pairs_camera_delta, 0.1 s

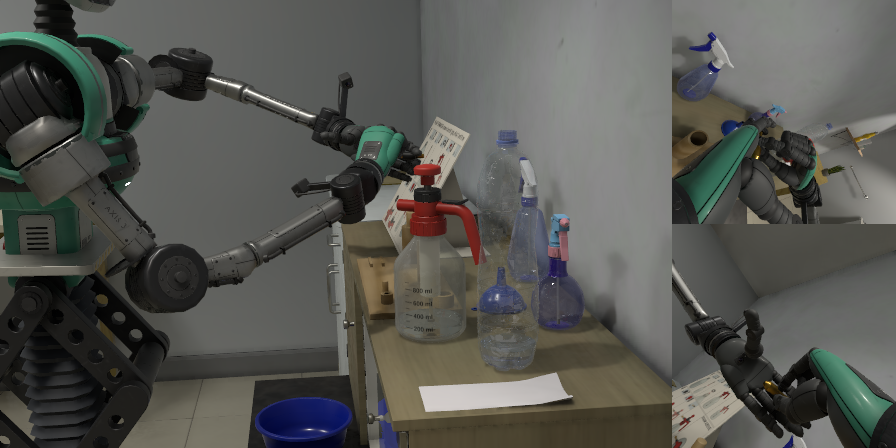R 99 -125 1563, 43 10 90, 8 -99 7, 0, tips 15 37 124, 17 55 125, 6 45 63, -10 43 56, -22 41 51. L 59 -135 1529, -15 25 -96, -97 -24 9, 96, tips 15 36 106, 24 -132 107, 1 -130 108, -13 -131 104, -31 -125 83. Base. Camera 1331, -5 -98 -21

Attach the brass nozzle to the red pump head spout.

R: position x=+0 y=+0 z=-1 thumb thumb_x=+2 thumb_y=+10 thumb_z=-3 index index_x=+1 index_y=-10 index_z=-4 middle middle_x=+0 middle_y=+0 middle_z=+0 ring ring_x=+0 ring_y=+0 ring_z=+0 little little_x=+1 little_y=-1 little_z=+0 | L: position x=-1 y=-3 z=+9 rotation rx=+0.2 ry=+3.9 rz=+0.8 thumb thumb_x=+0 thumb_y=+0 thumb_z=+0 index index_x=-25 index_y=-3 index_z=-9 middle middle_x=+22 middle_y=+11 middle_z=+4 ring ring_x=+0 ring_y=+0 ring_z=+0 little little_x=+0 little_y=+0 little_z=+0 | base forward=+0 left=+0 turn_left=+0.0
